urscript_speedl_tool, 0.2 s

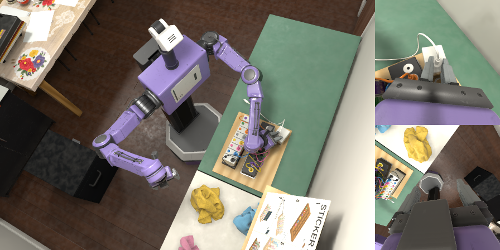R -308 1282 250, 0 100 0, -92 0 -40, 94. L 226 1581 531, 70 61 37, 46 0 -89, 22. Base. Camera 2490, -15 92 36, 99 17 0

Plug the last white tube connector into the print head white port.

speedl(in_tool([0.000, 0.000, 0.000, 0.00, 0.00, 0.00]), a=5) # right
rq_move(0) # right
speedl(in_tool([0.007, -0.001, -0.068, 0.00, 0.00, 0.00]), a=5) # left
rq_move(197) # left
set_base([0.000, 0.000, 0.00])
